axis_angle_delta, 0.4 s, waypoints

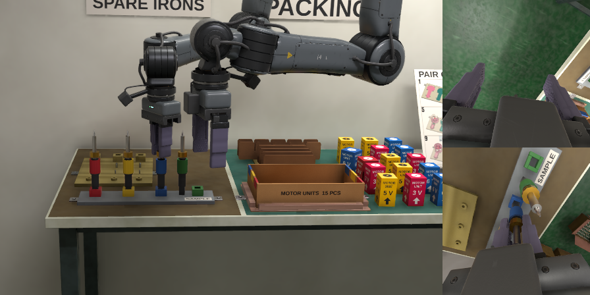R 393 -70 120, -1 0 -100, -34 94 1, 20. L 383 254 205, 0 0 -100, 0 -100 0, 94. Base. Camera 736 1310 528, -32 -91 -27, -94 33 3

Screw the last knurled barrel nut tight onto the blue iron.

right position: 0.0 0.0 0.0; rotation: 0.00 0.00 -1.00 48.3; gripper: 1.4
left position: 0.0 0.0 0.0
